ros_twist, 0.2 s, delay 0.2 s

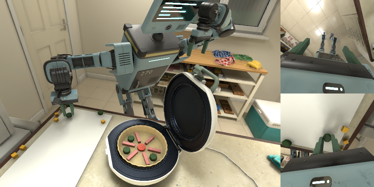R 218 -589 38, 1 -1 -100, -23 -97 0, 26. L 352 100 311, 0 0 -100, 0 -100 0, 110. Base. Camera 896 -635 571, -69 48 -55, 53 84 7

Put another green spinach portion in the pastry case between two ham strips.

right_twist: {linear: {x: 0.147, y: 0.100, z: 0.122}, angular: {x: 0.04, y: 0.00, z: 0.00}}
right_gripper: {position: 0.016}
left_twist: {linear: {x: 0.000, y: 0.000, z: 0.000}, angular: {x: 0.00, y: 0.00, z: 0.00}}
left_gripper: {position: 0.110}
cmd_vel: {linear: {x: 0.000, y: 0.000}, angular: {z: 0.00}}
